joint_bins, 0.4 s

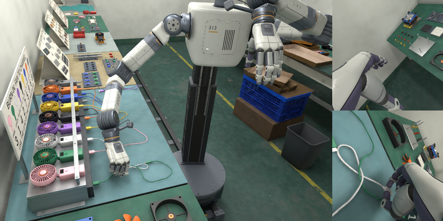R joints 15 48 -18 75 69 -45 -54, 570 -449 24, 18 -21 -96, 76 64 0, 2, tips 18 35 107, 18 58 108, 7 45 63, -10 41 57, -22 42 51. L joints 104 12 -74 81 66 -97 64, 607 -16 498, 0 0 -100, -100 0 0, 96, tips 15 12 123, 21 -106 124, 4 -106 125, -13 -107 122, -28 -104 102. Torso joints 792. Base. Camera 1285 -321 791, -84 6 -54, 4 100 5

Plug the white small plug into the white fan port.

73 158 159 181 119 143 184 0 128 128 128 128 128 128 128 128 128 128 129 127 128 128 128 128 128 128 128 128 128 128 255 128 128 128 128 128 128 128 128 128 128 128 128 128 128 128 128 128 128 128
